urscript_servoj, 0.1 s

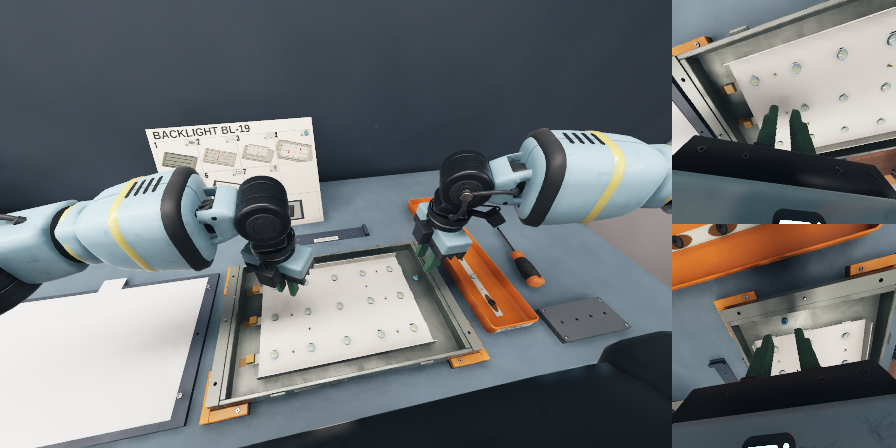R joints 131 55 -114 119 -86 76 -28, 437 -259 92, 2 0 -100, -100 0 -2, 30. L joints 112 22 -91 108 87 -88 57, 427 40 85, 0 -1 -100, -49 -87 1, 18. Torso joints 430. Base. Head -10 45. Camera 181 -14 493, 70 -13 -70, -18 -98 0
servoj([2.2951, 0.9583, -1.9890, 2.0757, -1.5088, 1.3336, -0.4964]) # right
rq_move(186) # right
servoj([1.9486, 0.3765, -1.5906, 1.8828, 1.5221, -1.5416, 0.9985]) # left
rq_move(214) # left
set_torso([0.430])
set_base([0.000, 0.000, 0.0000])
set_head([-0.1780, 0.7802])

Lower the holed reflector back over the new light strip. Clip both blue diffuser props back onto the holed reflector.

servoj([2.2959, 0.9580, -1.9886, 2.0756, -1.5082, 1.3346, -0.4963]) # right
servoj([1.9475, 0.4295, -1.5849, 1.8025, 1.5237, -1.5410, 1.1349]) # left
